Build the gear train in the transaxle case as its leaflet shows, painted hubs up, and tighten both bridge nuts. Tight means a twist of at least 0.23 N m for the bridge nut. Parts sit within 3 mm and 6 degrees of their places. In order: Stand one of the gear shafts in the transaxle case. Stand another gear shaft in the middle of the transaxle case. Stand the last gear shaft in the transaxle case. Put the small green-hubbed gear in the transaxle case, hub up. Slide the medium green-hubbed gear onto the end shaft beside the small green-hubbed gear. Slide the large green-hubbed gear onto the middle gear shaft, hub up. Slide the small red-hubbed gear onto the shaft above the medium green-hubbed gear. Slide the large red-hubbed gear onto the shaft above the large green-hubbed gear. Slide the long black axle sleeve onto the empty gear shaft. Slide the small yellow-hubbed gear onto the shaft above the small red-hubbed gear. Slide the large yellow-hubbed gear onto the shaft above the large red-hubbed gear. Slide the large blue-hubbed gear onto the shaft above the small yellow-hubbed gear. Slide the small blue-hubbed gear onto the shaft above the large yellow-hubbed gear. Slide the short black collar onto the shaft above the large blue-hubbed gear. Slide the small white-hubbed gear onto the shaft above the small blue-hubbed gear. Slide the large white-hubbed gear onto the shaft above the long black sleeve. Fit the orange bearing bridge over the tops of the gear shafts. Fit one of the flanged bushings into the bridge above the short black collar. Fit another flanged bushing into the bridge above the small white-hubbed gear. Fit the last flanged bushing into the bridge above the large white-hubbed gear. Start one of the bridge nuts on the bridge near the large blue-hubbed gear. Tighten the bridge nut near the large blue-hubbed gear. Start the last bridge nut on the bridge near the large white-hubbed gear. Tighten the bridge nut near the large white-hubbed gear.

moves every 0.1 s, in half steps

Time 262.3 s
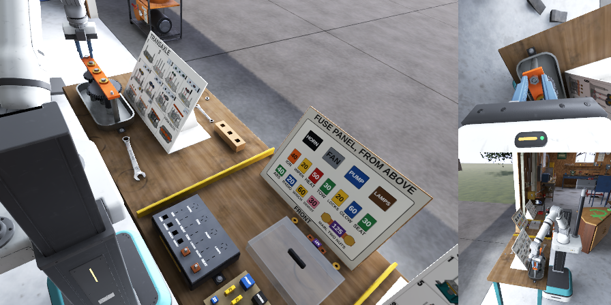C545 R376653520500600500593500537027e387545442

R500500500500410500500
R500500500500386500500
R500498498500386502500
R500498498500386502500
R502498500500384502500
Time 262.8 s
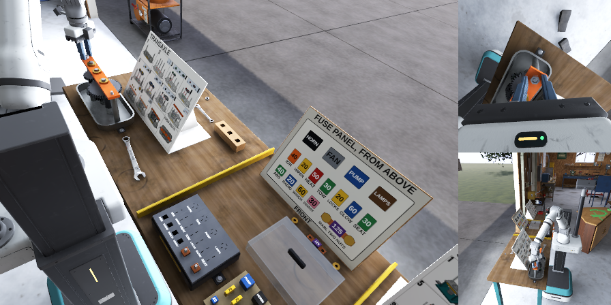C545 R376653519499600500522500598027e387545442

R502500500502384500500
R500500500502384500500
R500500498500384500500
R500500500500386502500
R500500500500386502500
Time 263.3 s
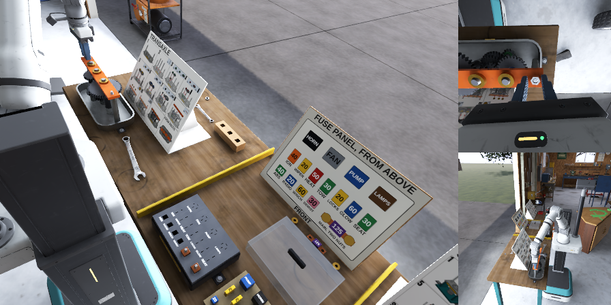C545 R376653520499600500429500571027e387545442

R500500500500384500500
R500498500500384500500
R500500500500384500500
R502500500500386502500
R500500498502386502500
